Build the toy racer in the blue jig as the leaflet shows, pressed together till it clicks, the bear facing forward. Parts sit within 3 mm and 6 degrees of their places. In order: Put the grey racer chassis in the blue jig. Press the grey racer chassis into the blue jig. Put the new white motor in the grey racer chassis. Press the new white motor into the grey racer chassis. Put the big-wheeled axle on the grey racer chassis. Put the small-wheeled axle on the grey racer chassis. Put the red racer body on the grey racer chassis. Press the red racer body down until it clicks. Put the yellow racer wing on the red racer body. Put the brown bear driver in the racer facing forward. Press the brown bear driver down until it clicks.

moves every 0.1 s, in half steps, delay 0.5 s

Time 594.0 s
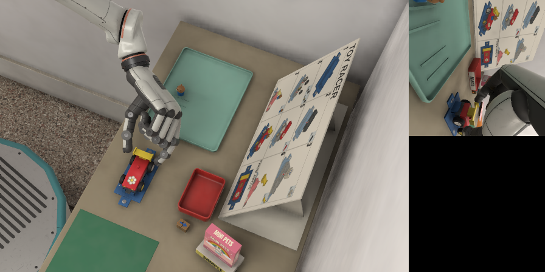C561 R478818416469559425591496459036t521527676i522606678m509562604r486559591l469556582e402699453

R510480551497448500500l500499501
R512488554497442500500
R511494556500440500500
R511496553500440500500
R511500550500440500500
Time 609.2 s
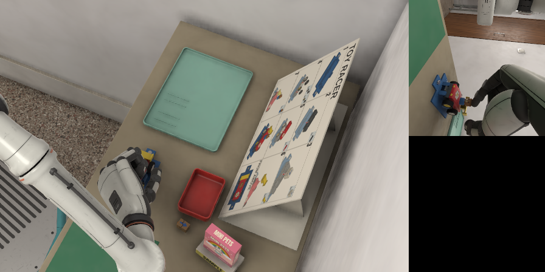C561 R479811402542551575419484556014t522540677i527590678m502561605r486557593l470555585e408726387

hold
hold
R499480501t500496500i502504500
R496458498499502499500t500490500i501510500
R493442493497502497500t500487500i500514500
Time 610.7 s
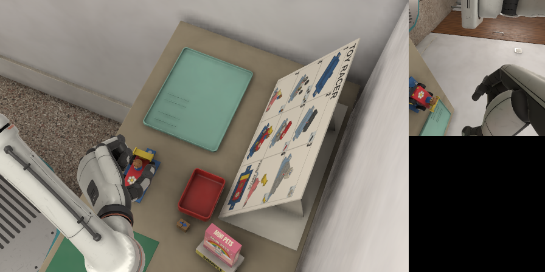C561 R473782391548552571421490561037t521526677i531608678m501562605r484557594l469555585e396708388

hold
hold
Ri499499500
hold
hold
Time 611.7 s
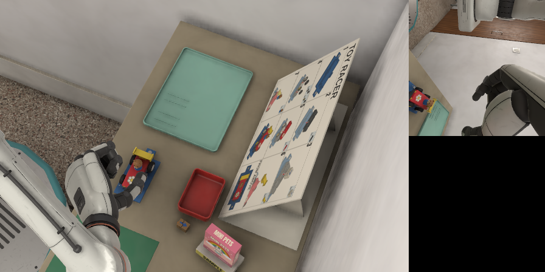C561 R471778387549551570422490562038t522526677i530608678m501562605r484557594l469555585e394707386

hold
hold
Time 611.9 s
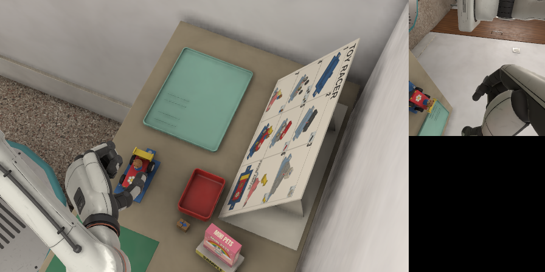C561 R471778387549551570422490562038t522526677i529608678m501562605r484557594l469555585e394707386

hold
Rm501500500
hold
Ri499499500
Ri499499500m500500501
Ri499499500
Ri499499500
hold
Ri499499500
Rm501500500
Ri499499500
hold
Ri499499500
hold
hold
Ri499498500
Rm501501501
Ri499499500
Ri499499500
hold
hold
Ri499498500
hold
hold
Ri499498500m501500500
hold
Ri498498500
hold
Ri498499500
Ri499499500
hold
hold
hold
hold
hold
hold
Rm501501501
hold
Ri499499500
hold
Ri499498500
Ri498498500
Ri498498499
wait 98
done
